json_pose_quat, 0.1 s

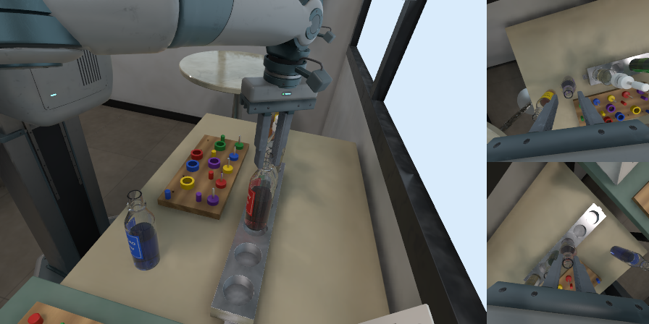R 637 -3 247, 0 0 -100, -73 -68 0, 26. L 577 397 235, 0 0 -100, 4 -100 0, 50. Base. Camera 735 -447 559, -26 77 -59, 92 38 9
{"right": {"position": [0.637, -0.003, 0.247], "rotation": [0.000, 0.917, -0.399, 0.000], "gripper": 0.026}, "left": {"position": [0.577, 0.397, 0.235], "rotation": [0.000, 1.000, 0.022, -0.002], "gripper": 0.050}, "base": [0.000, 0.000, 0.000]}

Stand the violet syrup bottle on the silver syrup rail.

{"right": {"position": [0.637, -0.003, 0.249], "gripper": 0.015}, "left": {"position": [0.577, 0.396, 0.235]}}
